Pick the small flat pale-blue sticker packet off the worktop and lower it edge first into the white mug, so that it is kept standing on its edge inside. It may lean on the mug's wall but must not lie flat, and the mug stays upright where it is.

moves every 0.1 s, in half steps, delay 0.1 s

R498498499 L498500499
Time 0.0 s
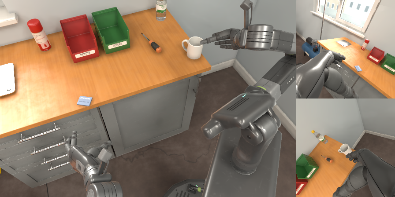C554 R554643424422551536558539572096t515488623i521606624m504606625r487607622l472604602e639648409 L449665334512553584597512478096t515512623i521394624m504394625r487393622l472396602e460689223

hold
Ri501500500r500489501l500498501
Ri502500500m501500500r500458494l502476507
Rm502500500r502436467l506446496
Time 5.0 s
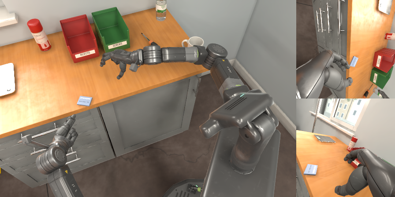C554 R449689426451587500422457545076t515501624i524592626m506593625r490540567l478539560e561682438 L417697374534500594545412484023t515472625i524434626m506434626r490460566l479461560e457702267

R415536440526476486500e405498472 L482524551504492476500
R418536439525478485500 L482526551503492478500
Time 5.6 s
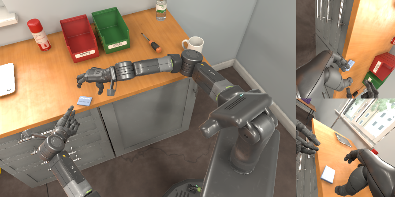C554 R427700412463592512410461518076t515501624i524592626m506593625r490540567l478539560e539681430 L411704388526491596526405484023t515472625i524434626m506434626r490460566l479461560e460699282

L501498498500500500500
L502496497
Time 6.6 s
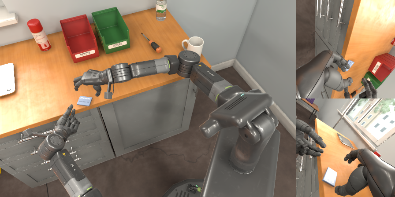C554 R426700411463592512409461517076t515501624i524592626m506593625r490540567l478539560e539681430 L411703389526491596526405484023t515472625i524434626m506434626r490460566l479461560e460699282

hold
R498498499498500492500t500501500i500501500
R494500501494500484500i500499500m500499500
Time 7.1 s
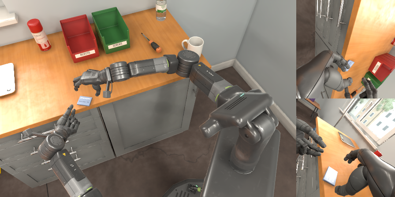C554 R426700411469595510407468517076t515502624i524592626m506592625r490540567l478539560e535679428 L411703389526491596526405484023t515472625i524434626m506434626r490460566l479461560e460699282

R478518507489498466500
R477524509490500469500
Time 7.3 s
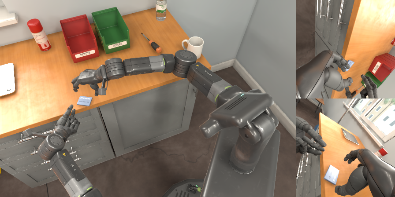C554 R424702412480598507404479517075t515502624i524591626m506592625r490540567l478539560e530676425 L411704389526491596526405484023t515472625i524434626m506434626r490460566l479461560e460699282

R476536508491500474500
R477548509495500479500
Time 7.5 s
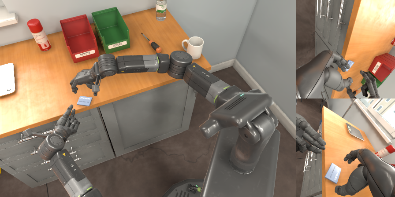C554 R422705413491600503402491518075t515502624i524591626m506592625r490540567l478539560e525675421 L411704389526491596526405484023t515472625i524434626m506434626r490460566l479461560e460699282

R484550506
R491544503499500497500t500501500i500499500m500499500
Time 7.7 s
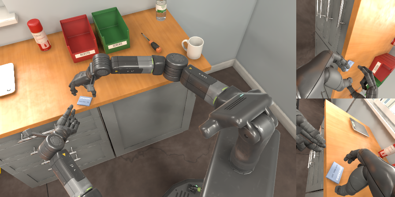C554 R420711414498600501402498518075t515502624i524591626m506592625r490540567l478539560e522676418 L411704389526491596526405484023t515472625i524434626m506434626r490460566l479461560e460699282

R499534502t500506501m500498500r500500499l501500499
R501526498t500501500m500499500l501500500
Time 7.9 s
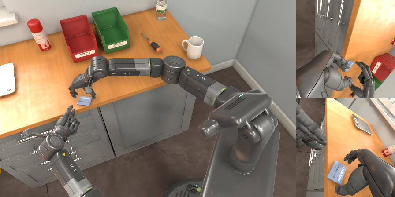C554 R419715414498600500402498518074t515502624i524591626m506591625r490540567l478539560e522678418 L411704389526491596526405484023t515472625i524434626m506434626r490460566l479461560e460699282

R502516497
R502510497
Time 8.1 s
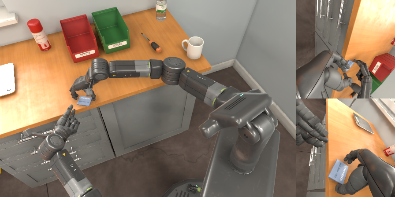C554 R419718414498600500402498518071t515505625i524591626m506590625r490540566l479539559e522679418 L411703389526491596526405484023t515472625i524434626m506434626r490460566l479461560e460699282

hold
Rt500503500i500498500m500497500
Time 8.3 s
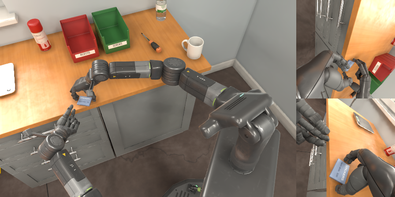C554 R419718414498600500402498518072t515504624i524591626m506590625r490540566l479539560e522679418 L411703388526491596526405484023t515472625i524434626m506434626r490460566l479461560e460699282

Rt500506500i500496500m500495500 L503496499
R501502498
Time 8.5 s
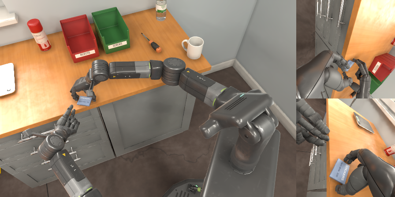C554 R419718414498600500402498518069t515504624i523589626m506588625r490540566l479539560e522679418 L411703389526491596526405484023t515472625i524434626m506434626r490460566l479461560e460699282

Rt500506500i500496500m500495500
Rt500506500i500496500m500495500 L501498498
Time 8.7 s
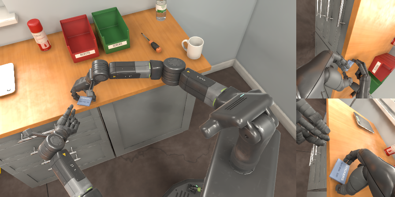C554 R419718414498600500402498518065t515506624i523587626m506585625r490540566l479539560e522679418 L411703389526491596526405484023t515472625i524434626m506434626r490460566l479461560e460699282

Rt500506500i500496500m500495500
Ri500496500m500495500
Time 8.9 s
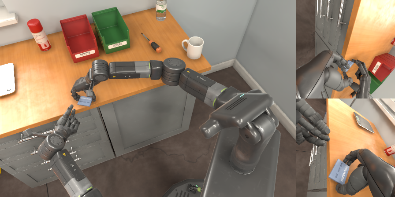C554 R419718414498600500402498518062t515507624i523584626m506582625r490540566l479539560e522679418 L411703389526491596526405484023t515472625i524434626m506434626r490460566l479461560e460699282

Rt500506501i500496500m500495500
Rt500501501i500495500m501500500
Ri500501500m500499500
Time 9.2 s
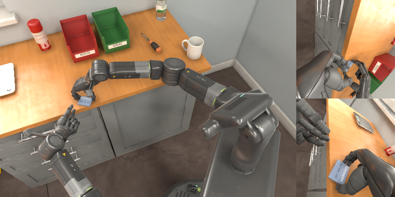C554 R419718414498600500402498518059t515507624i524581626m506581626r490540566l479539560e522679418 L411703389526491596526405484023t515472625i524434626m506434626r490460566l479461560e460699282

Rt501507500i500499500m500498499l500500499
R503504499t501510500i500498500m500495499r500500497l500500497
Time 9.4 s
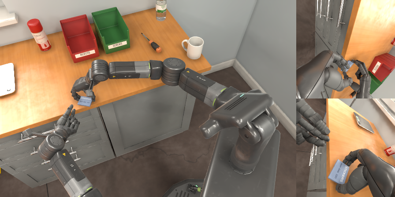C554 R419718414498600500402498518060t515507625i524582626m506581626r490540566l479539560e522679417 L411703389526491596526405484023t515472625i524434626m506434626r490460566l479461560e460699282

Rm500496499
Rr500500497
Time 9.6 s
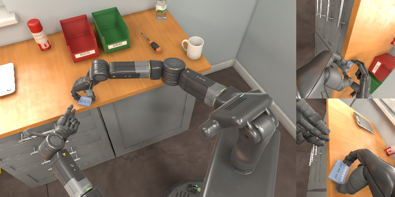C554 R419718414498600500402498518059t515507625i524581626m506581625r490540564l479539557e522679418 L411703389526491596526405484023t515472625i524434626m506434626r490460566l479461560e460699282

Rr500500497l501500498
Rl501501498
Rr500500497l501501498
Rr500501497l500500498
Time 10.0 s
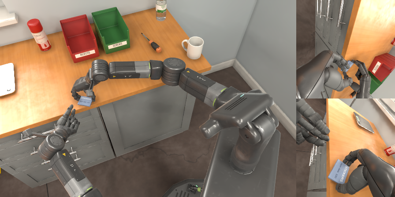C554 R419718414498600500402498518059t515507625i524581626m506581625r490540561l479540555e522679418 L411703389526491596526405484023t515472625i524434626m506434626r490460566l479461560e460699282

R501496498 L503494502
R503484499l500501498 L508490510
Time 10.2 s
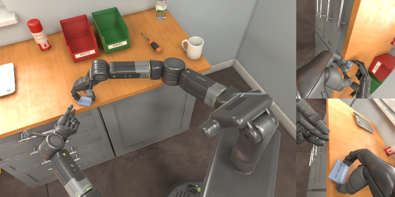C554 R419718414498600500402498518059t515508625i524582626m506581625r490540559l479540554e522679418 L411703389526491596526405484023t515472625i524434626m506434626r490460566l479461560e460699282

R504464501 L513484521
R507444504502500504500i500497499r499501499 L519476530
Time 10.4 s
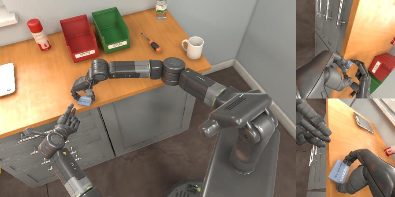C554 R419716414498600500402498518058t515508625i524582626m506581625r490541558l479541553e522678418 L412702391526491596526405484023t515472625i524434626m506434626r490460566l479461560e460698283

R513424509507502512500 L523470537
R520408516511504520500 L525470541
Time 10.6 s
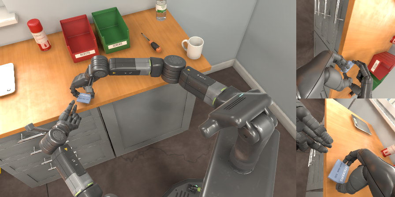C554 R420709415495600502402495518058t515508625i524582625m506581625r490541558l479541553e523675420 L414700395526491596526405484023t515472625i524434626m506434626r490460566l479461560e460696286

R528402524515508525500 L525470541
R530410527515508527500 L524472540
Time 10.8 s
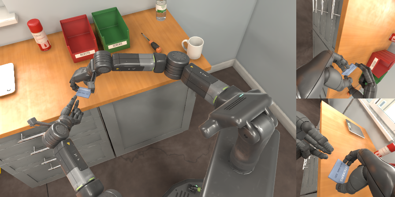C554 R422699418487599507403486520058t515508625i524582625m506581625r490541558l479541552e528672423 L417697399526491596526405484023t515472625i524434626m506434626r490460566l479461560e461694289

R526434522514506526500 L519476532500498500500
R517458514511504522500 L515480525
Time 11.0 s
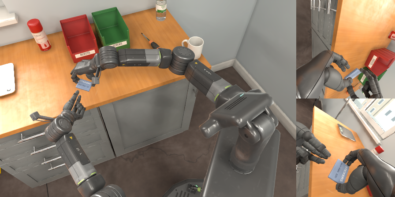C554 R424692421478597513405475521058t515508625i524582625m506581625r490541558l479541552e533671427 L419694403526491596526405484023t515472625i524434626m506434626r490460566l479461560e462692292

R508478506508504513500 L510486514
R503490499504502505500
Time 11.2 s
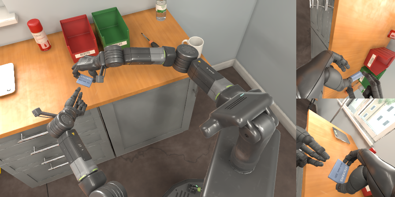C554 R425689422472595516407469522058t515508625i524582625m506581625r490541558l479541552e535671428 L420693405526491596526405484023t515472625i524434626m506434626r490460566l479461560e462691294

hold
hold
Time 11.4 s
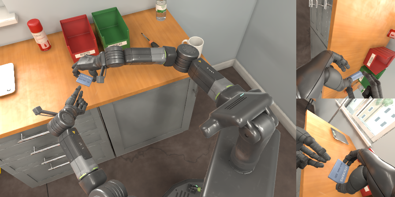C554 R425689422472595517407469522058t515508625i524582625m506581625r490541558l479541552e535671429 L420693405525491596526405484023t515472625i524434626m506434626r490460566l479461560e462690294

hold
L506496509499502502500t500498500i500501500m500501500
L510494524498504503500t500494499i500503499m500503499r500500499l500500499e508470527
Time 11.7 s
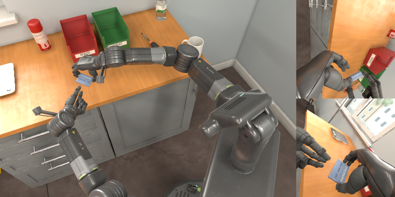C554 R425689422472595516407469522058t515508625i524582625m506581625r490541558l479541552e535671429 L420693405526491596526405484023t515472625i524434626m506434626r490460566l479461560e462690294

L516492537497504505500t500498500i500503500m500502500r500501500l499500500e512458539
L515492539t500498500i500503500m500503500l500500501e517456543
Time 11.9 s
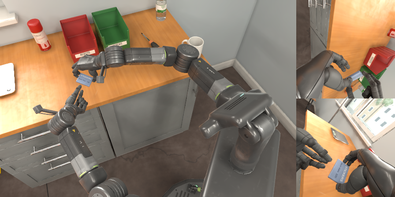C554 R425689422472595516407469522058t515508625i524582625m506581625r490541558l479541552e535671429 L421693409527492596527405484018t515469624i524435625m506435625r490460566l479461559e463686298

L514492533501502503500t500498500i500501500m500501500r500500499l501500500e521464541
L510494521t500493498i500503499m500503499r500500497l501499498e516472533
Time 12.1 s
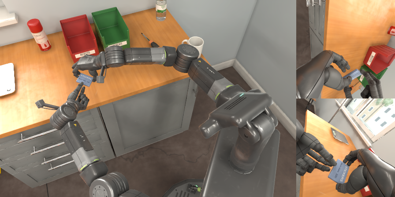C554 R425689423472595516407469522058t515508625i524582625m506581625r490541558l479541552e535671429 L422692413528493596528405485017t515469624i524437626m506437625r490460566l478461560e465682302

L506496509t500498500i500502500m500501500r500499500l500500499e511484520
Lt500501500i500501500r500500501l500500501e505492511
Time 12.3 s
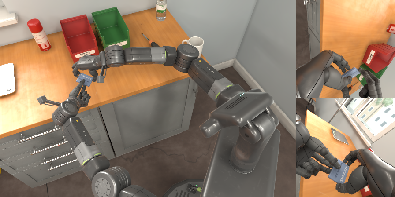C554 R425689423472595516407469522058t515508625i524582625m506581625r490541558l479541552e535671429 L423692415529493596529405484012t515465624i524438625m506438625r490460564l479460558e466681304

hold
Lt500499500i500502500m500502500
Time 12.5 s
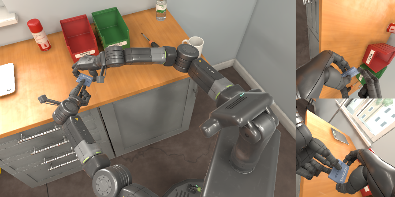C554 R425689422472595516407469522058t515508625i524582625m506581625r490541558l479541552e535671429 L423692416529493596529405484013t515467624i524439625m506438625r490460566l479461560e466680304

Lt500496500i500504500m500505500
Li500504500m500505500
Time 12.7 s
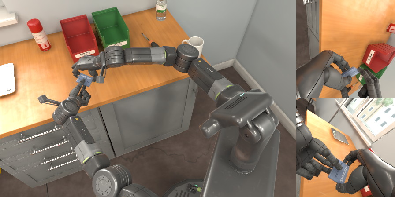C554 R425689422472595516407469522058t515508625i524582625m506581625r490541558l479541552e535671429 L423692416529493596529405484010t515466624i524440625m506440625r490460566l479461560e466680304

Lt500497500i500505500m500505500
Lt500497500i500505500m500505500
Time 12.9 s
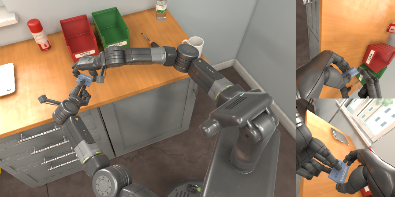C554 R425689422472595516407469522058t515508625i524582625m506581625r490541558l479541552e535671429 L423692416529493596529405484006t515464624i524442625m506442626r490460566l479461560e466680304

Lt500501500i500501500m500501500
Lt500495498i499501499m500502498r500500499l500500499
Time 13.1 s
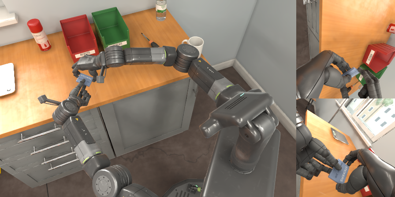C554 R425689422472595516407469522058t515508625i524582625m506581625r490541558l479541552e535671429 L423692416529493596529405484005t515464625i524444626m507444626r490460566l479461560e466681304

Lt501492498i499502499m499502498r500500497l500500497
Ll501500497
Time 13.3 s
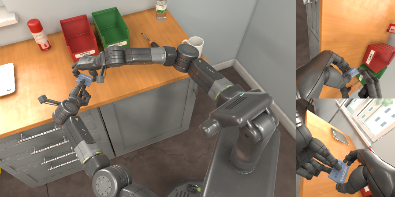C554 R425689422472595516407469522058t515508625i524582625m506581625r490541558l479541552e535671429 L423692416529493596528405484005t515463624i523443625m506443625r490460565l479461559e466681304

Li500504499m500504499r500500497
Lt500494498r500500497l501499498
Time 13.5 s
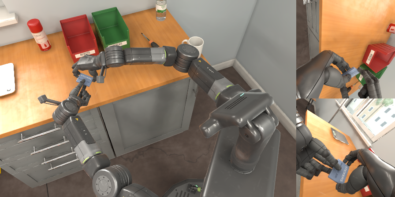C554 R425689422472595516407469522058t515508625i524582625m506581625r490541558l479541552e535671429 L423692416529493596529405484004t515462624i524443626m506443625r490460563l479461557e466681304

Ll500500498
Lr500500497l500500498
Lm499504498r500500497l500500498
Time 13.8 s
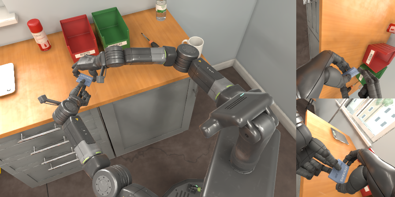C554 R425689422472595516407469522058t515508625i524582625m506581625r490541558l479541552e535671429 L423692416529493596528405484004t515463624i524443626m506443626r490460559l479460554e466681304

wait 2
Lr500499499l500499498
L505498496
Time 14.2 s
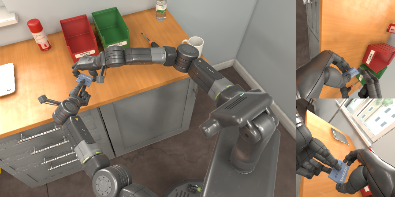C554 R425689422472595516407469522058t515508625i524582625m506581625r490541558l479541552e535671429 L423692416529493596528405484004t515463624i524444626m506444625r490460559l479460553e466681304

hold
L503498495r499499499
